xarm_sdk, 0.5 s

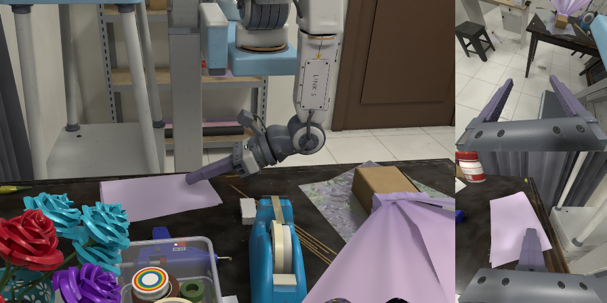R 86 -488 19, -89 13 -43, 14 99 0, 0. L 543 90 149, 12 -81 -58, -93 -30 22, 80. Camera 52 -1257 486, 12 88 -47, 99 -13 1
right.set_servo_cartesian([85.6, -488.1, 19.0, 179.8, -64.5, 172.0])
right.set_gripper_position(0)
left.set_servo_cartesian([542.9, 90.0, 149.3, 159.3, -51.8, -55.8])
left.set_gripper_position(850)

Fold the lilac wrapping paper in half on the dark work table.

right.set_servo_cartesian([85.8, -487.9, 32.9, 179.8, -64.3, 172.1])
left.set_servo_cartesian([542.8, 90.2, 149.3, 159.3, -51.8, -55.8])
